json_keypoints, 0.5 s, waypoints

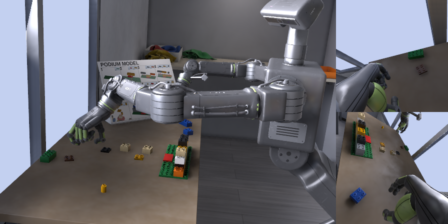R 477 -326 818, -1 0 -100, 50 87 0, 44, tips 15 17 124, 24 77 125, 7 77 125, -10 40 66, -21 39 60. L 634 207 823, 0 -1 -100, -75 -66 0, 28, tips 16 -17 107, 16 -77 107, 6 -44 74, -10 -40 66, -22 -39 60. Base. Camera 80 1297 1293, 25 -93 -27, -96 -27 6
{"right": {"points": [478.1, -325.8, 937.7, 461.3, -353.8, 817.9, 493.3, -297.9, 817.6], "thumb": [15.3, 17.3, 123.9], "index": [23.9, 76.8, 125.3], "middle": [6.6, 76.6, 124.9], "ring": [-9.9, 39.8, 65.8], "little": [-21.1, 38.7, 60.0]}, "left": {"points": [633.5, 208.1, 942.8, 615.5, 191.2, 822.9, 651.6, 223.1, 822.7], "thumb": [16.0, -17.0, 106.6], "index": [16.3, -76.8, 107.3], "middle": [6.1, -43.5, 74.4], "ring": [-9.6, -40.4, 65.7], "little": [-21.5, -39.3, 59.6]}, "base": [0.0, 0.0, 0.000]}

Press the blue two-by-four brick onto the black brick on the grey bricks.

{"right": {"points": [478.6, -325.8, 937.5, 461.7, -353.8, 817.7, 493.6, -297.9, 817.4], "thumb": [15.4, 17.2, 123.9], "index": [23.9, 76.4, 125.3], "middle": [6.6, 76.1, 124.9], "ring": [-10.0, 39.9, 65.8], "little": [-20.8, 38.6, 60.0]}, "left": {"points": [634.0, 208.2, 942.6, 616.0, 191.3, 822.7, 651.8, 223.1, 822.4], "thumb": [15.8, -16.9, 106.9], "index": [15.9, -77.1, 107.5], "middle": [6.1, -43.6, 74.0], "ring": [-9.7, -40.4, 65.8], "little": [-21.3, -39.2, 59.3]}, "base": [7.4, 32.3, -0.140]}
